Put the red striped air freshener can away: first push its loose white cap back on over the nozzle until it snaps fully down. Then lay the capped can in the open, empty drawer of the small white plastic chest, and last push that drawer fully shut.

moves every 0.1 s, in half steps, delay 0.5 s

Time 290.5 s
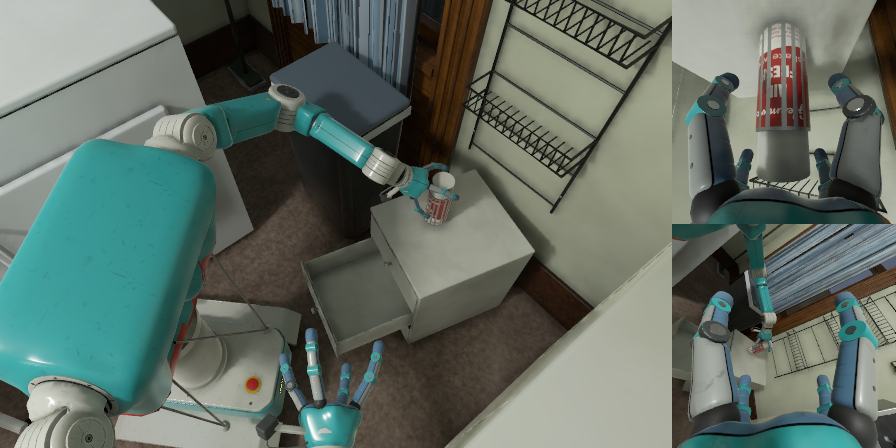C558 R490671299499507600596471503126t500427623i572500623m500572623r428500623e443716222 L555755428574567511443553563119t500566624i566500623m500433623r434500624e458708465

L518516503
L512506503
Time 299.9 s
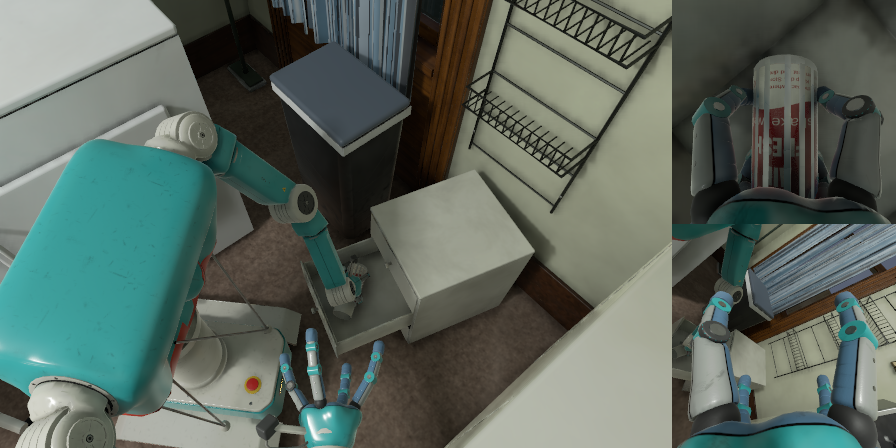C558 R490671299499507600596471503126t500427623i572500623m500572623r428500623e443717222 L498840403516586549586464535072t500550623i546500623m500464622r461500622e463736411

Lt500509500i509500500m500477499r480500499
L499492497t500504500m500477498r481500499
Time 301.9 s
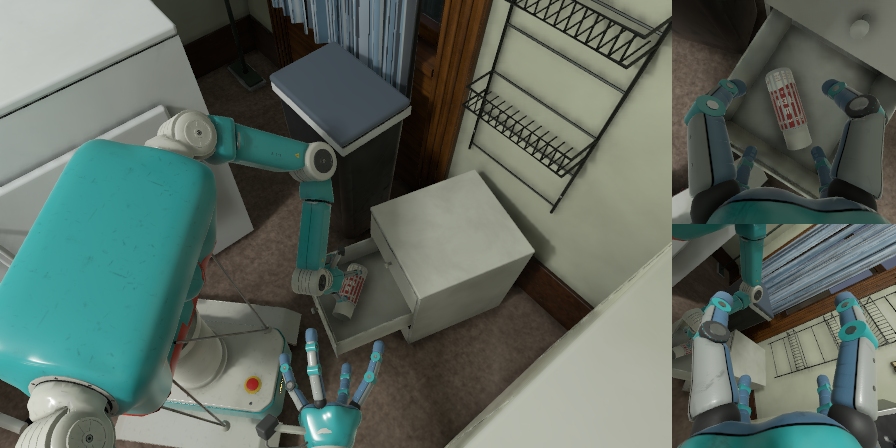C558 R490671299499507600596471503126t500427623i572500623m500572623r428500623e443717222 L488803391534584542592461502104t500559623i558500623m500441623r441500623e475720431

L474546485501530498500
L488558493501522498500
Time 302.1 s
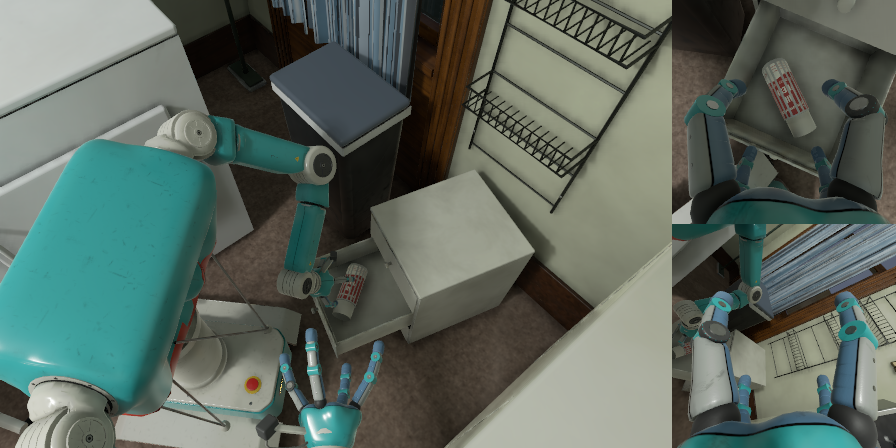C558 R490671299499507600596471503126t500427623i572500623m500572623r428500623e443717222 L482803388540584537591461489104t500559623i558500623m500441623r441500623e475721429

L498550499501514498500
L502534501500508500500
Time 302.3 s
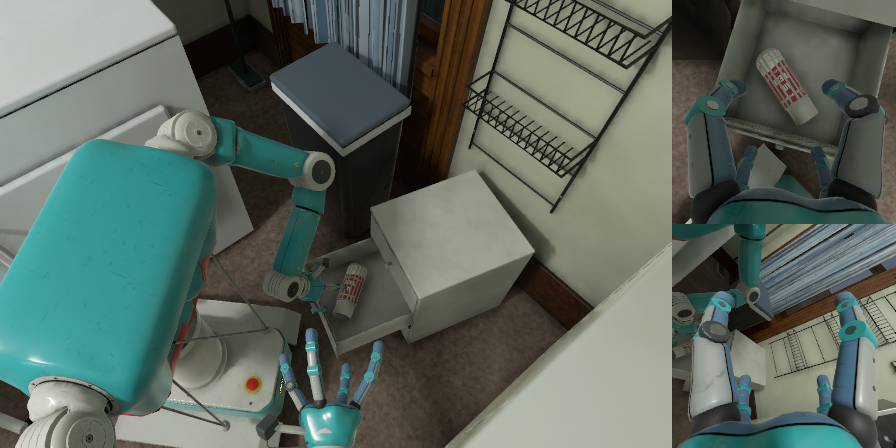C558 R490671299499507600596471503126t500427623i572500623m500572623r428500623e443717222 L477805385546583532589460476104t500559623i558500623m500441623r441500623e474723427

L501518503
hold
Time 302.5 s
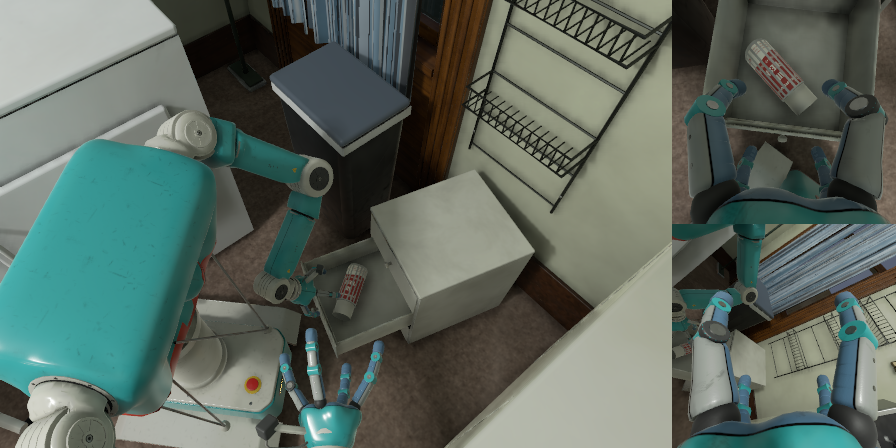C558 R490671299499507600596471503126t500427623i572500623m500572623r428500623e443717222 L473809382550582525584460464104t500559623i558500623m500441623r441500623e473725425

L500498500
L500498500
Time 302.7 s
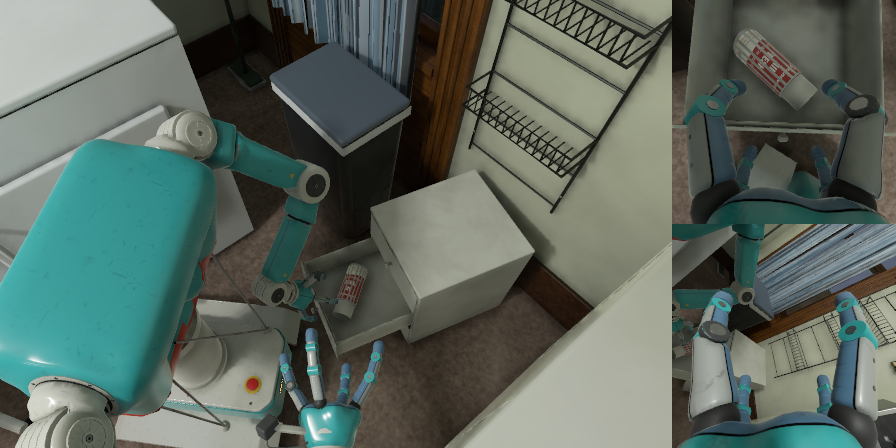C558 R490671299499507600596471503126t500427623i572500623m500572623r428500623e443716222 L473815381553582522581459458104t500559623i558500623m500441623r441500623e471728422

hold
hold
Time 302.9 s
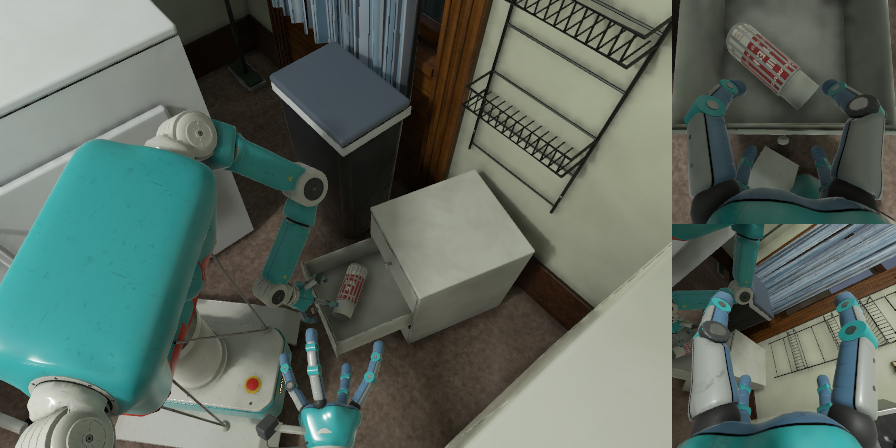C558 R490671299499507600596471503126t500427623i572500623m500572623r428500623e443716222 L473819382553582521580460456104t500559623i558500623m500441623r441500623e469729421

hold
hold
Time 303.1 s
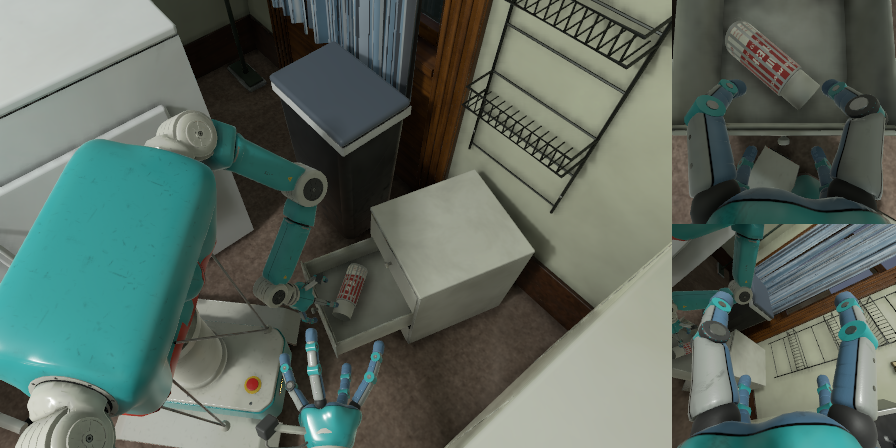C558 R490671299499507600596471503126t500427623i572500623m500572623r428500623e443716222 L473819382553582521580460456104t500559623i558500623m500441623r441500623e469730421

hold
L502498501
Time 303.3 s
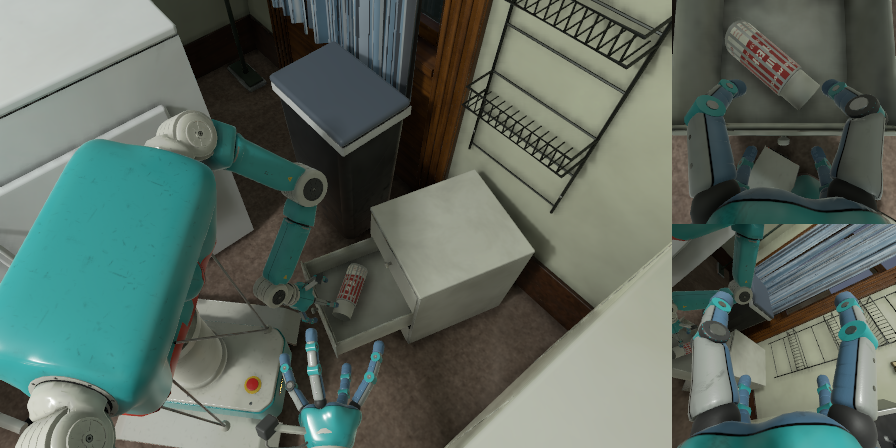C558 R490671299499507600596471503126t500427623i572500623m500572623r428500623e443716222 L473819382553582521580460456104t500559623i558500623m500441623r441500623e469730421

hold
hold
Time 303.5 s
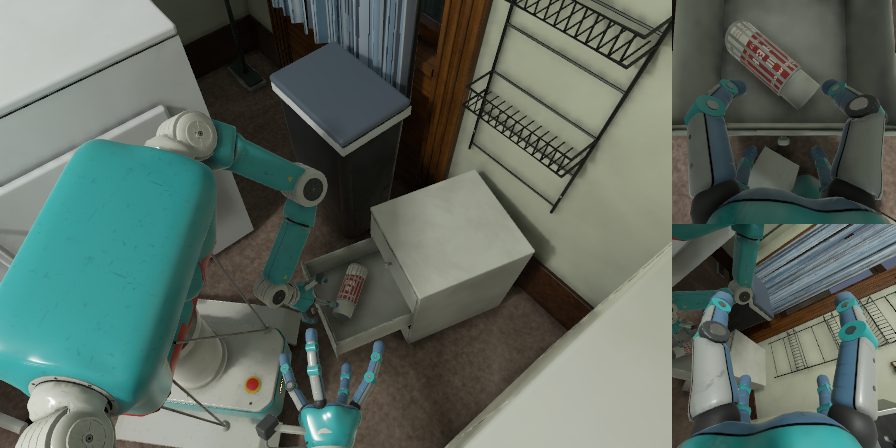C558 R490671299499507600596471503126t500427623i572500623m500572623r428500623e443716222 L473819382553582521580460456104t500559623i558500623m500441623r441500623e469730421

hold
L513498505
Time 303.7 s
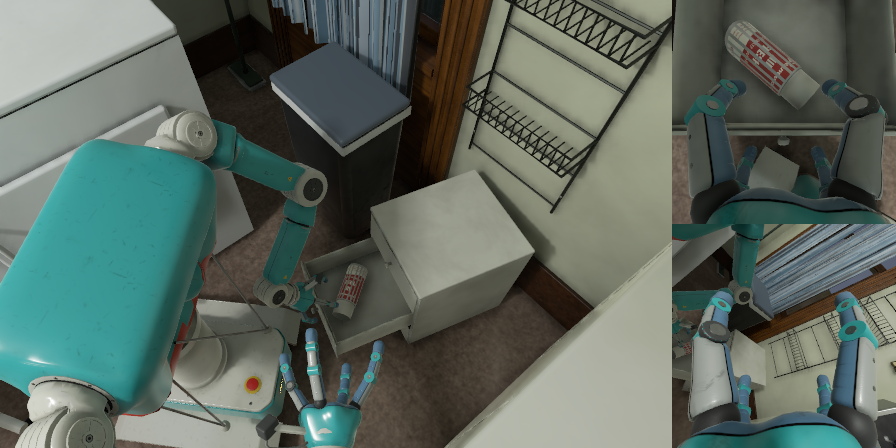C558 R490671299499507600596471503126t500427623i572500623m500572623r428500623e443717222 L473819382553582521580460456104t500559623i558500623m500441623r441500623e469730421

L526498511
L539498516
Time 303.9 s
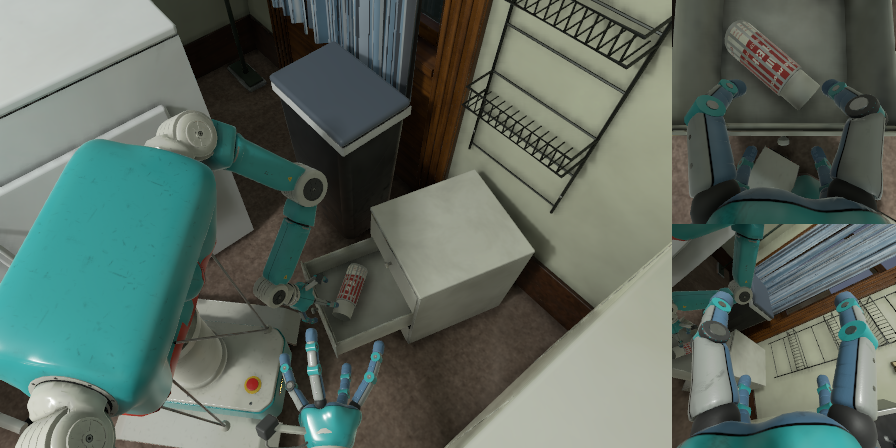C558 R490671299499507600596471503126t500427623i572500623m500572623r428500623e443717222 L473819382553582521580460456104t500559623i558500623m500441623r441500623e469730421

L544500518
L559500524r501500501
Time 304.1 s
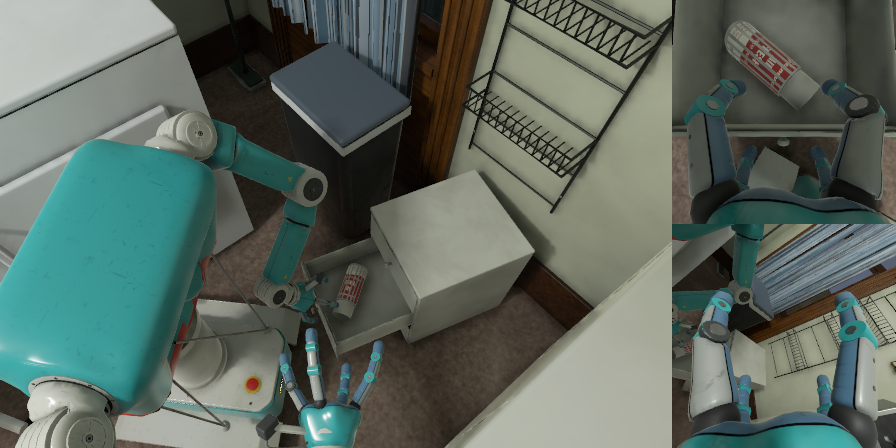C558 R490671299499507600596471503126t500427623i572500623m500572623r428500623e443717222 L473819382553582521580460456104t500559623i558500623m500441623r441500623e469729421

L567498527
L570496529
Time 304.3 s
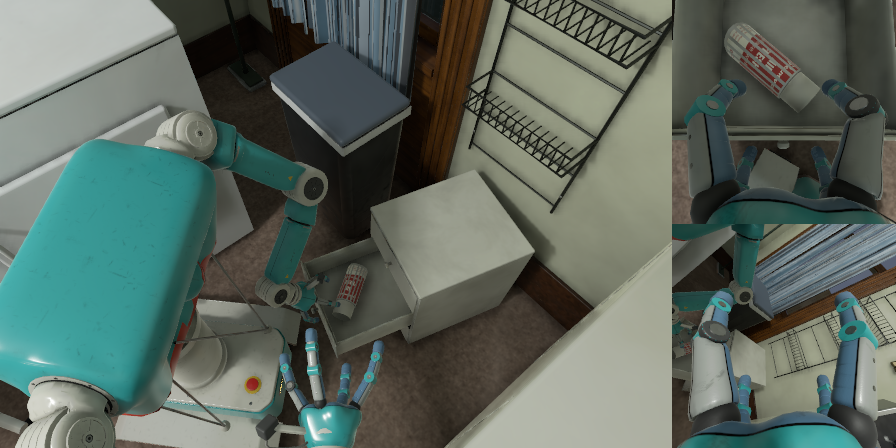C558 R490671299499507600596471503126t500427623i572500623m500572623r428500623e443717222 L476819383553582521580459456104t500559623i558500623m500441623r441500623e470728422

L569498528r502500501
L569498528m500502500
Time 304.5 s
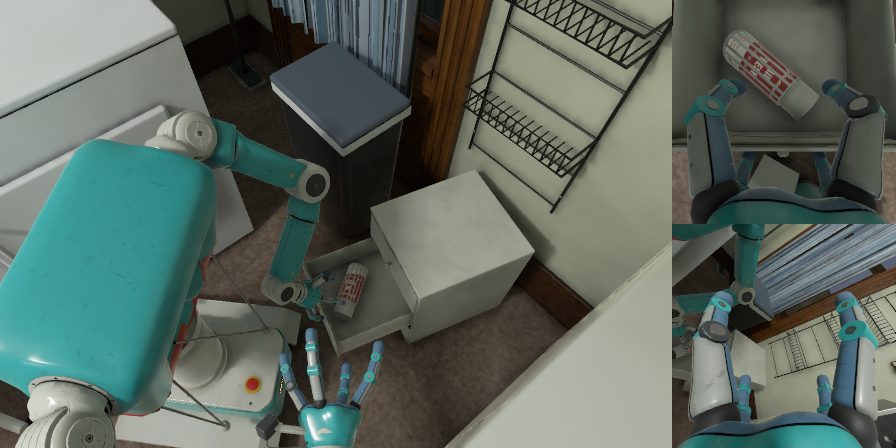C558 R490671299499507600596471503126t500427623i572500623m500572623r428500623e443717222 L479820384553582521580460456104t500559623i558500623m500441623r441500623e471728423

L559496524501500498500
L512492507502500494500r502500500e505496493
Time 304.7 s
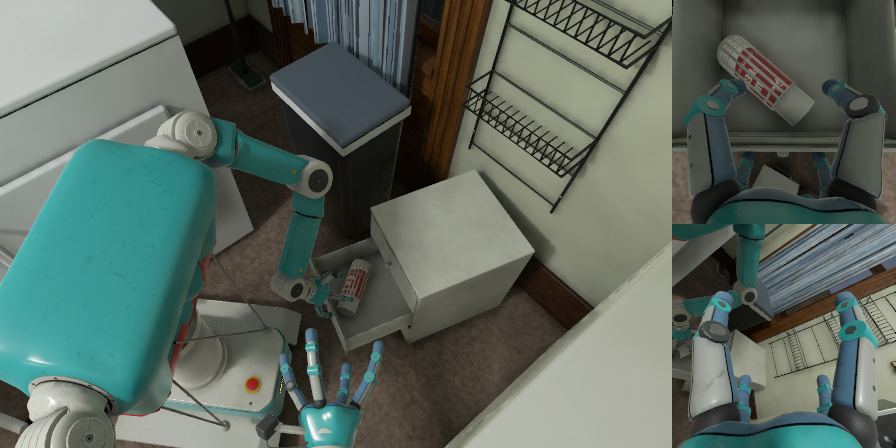C558 R490671299499507600596471503126t500427623i572500623m500572623r428500623e443717222 L486820387553582521580460456104t500559623i558500623m500441623r440500623e472726424

L457490485504500491500
L422488468505500487500
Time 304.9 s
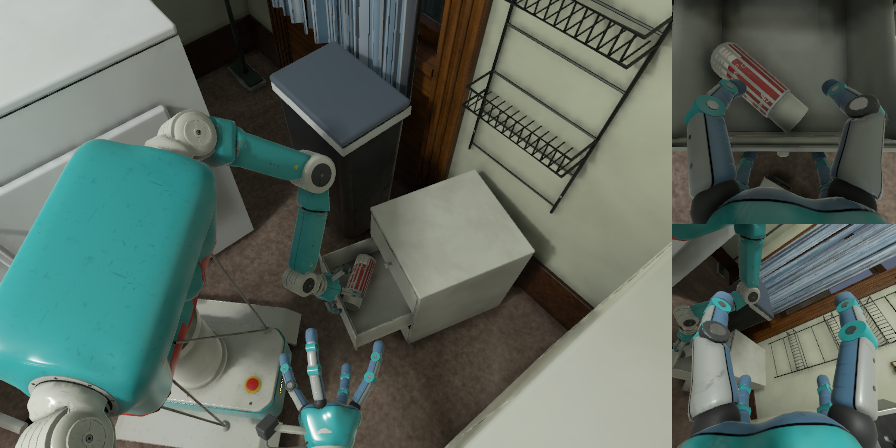C558 R490671299499507600596471503126t500427623i572500623m500572623r428500623e443717222 L493820390553582521580460456104t500559623i558500623m500440623r440500623e474723426

L418494467505500487500m500499500r499500500
L437518474504500491500
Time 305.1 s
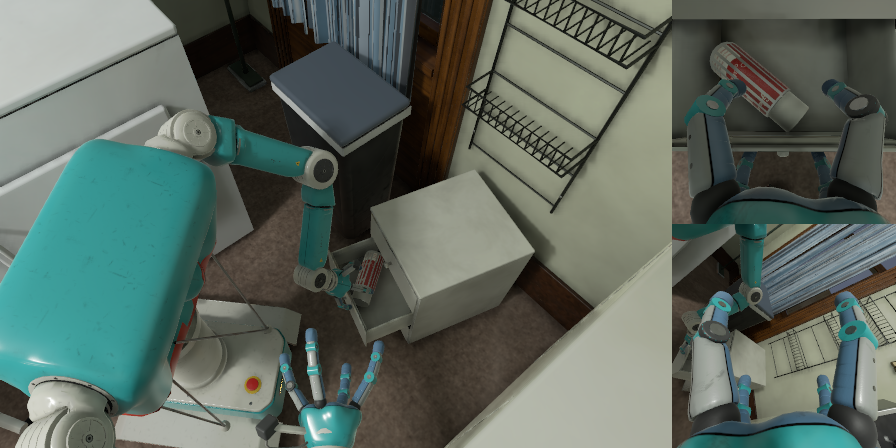C558 R490671299499507600596471503126t500427623i572500623m500572623r428500623e443717222 L500820392553582521580460456104t500559623i558500623m500441623r441500623e476721427

L463548485502500494500
L484564496
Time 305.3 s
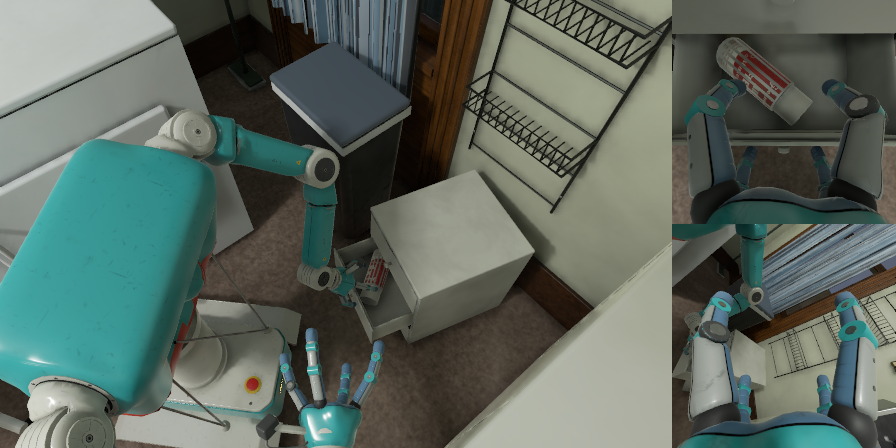C558 R490671299499507600596470503126t500427623i572500623m500572623r428500623e443716222 L500819392555581522579458456103t500559623i558500623m500442623r442500624e477720427

L499562502501500498500
L518542509502500496500
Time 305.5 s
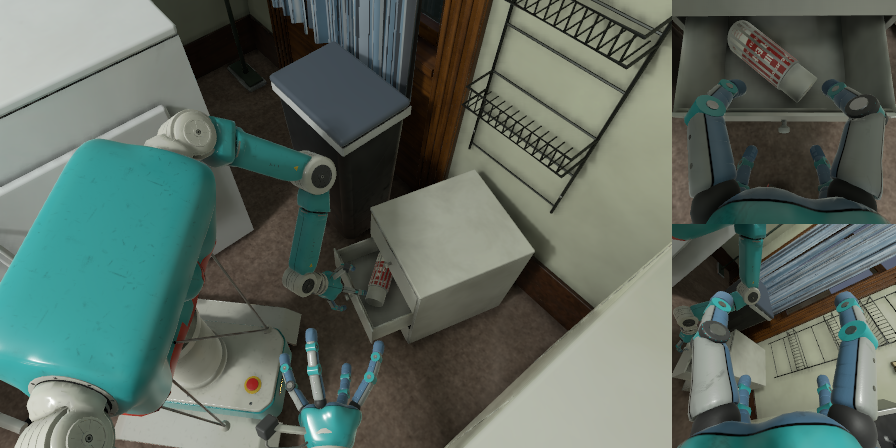C558 R490671299499507600596471503126t500427623i572500623m500572623r428500623e443716222 L492818389559578523577455455103t500559623i558500623m500442623r443500623e475723425

L533518514502500494500
L546504519502500494500
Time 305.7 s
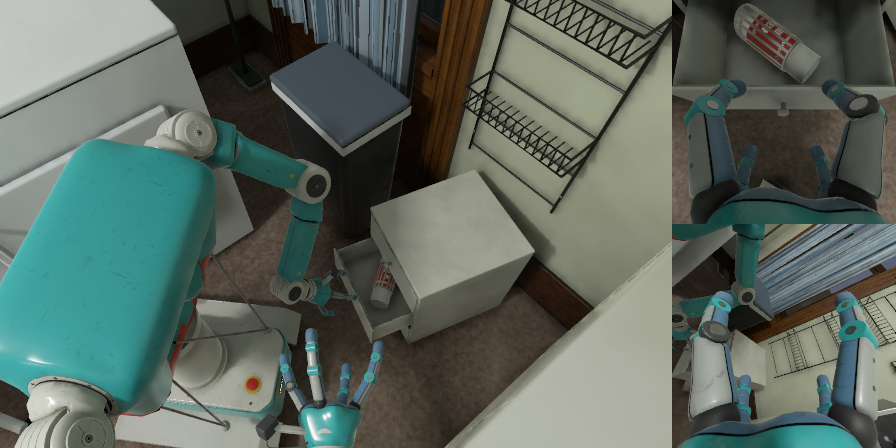C558 R490671299499507600596471503126t500427623i572500623m500572623r428500623e443716222 L486821387561576524576454454103t500559623i558500623m500442623r442500624e471727422

L557500523503500493500
L570500529505500489500
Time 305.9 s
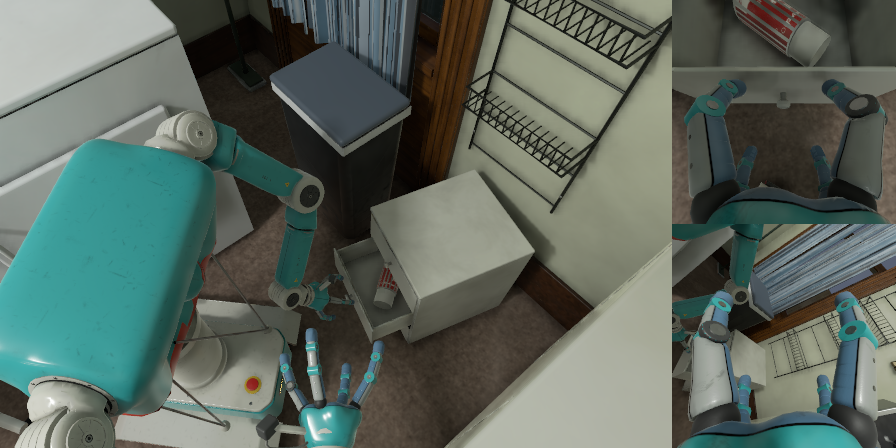C558 R490671299499507600596471503126t500427623i572500623m500572623r428500623e443716222 L485830387562575525575453454103t500559623i558500623m500441623r442500624e465734417

L578502532505500489500
L577500533505500489500
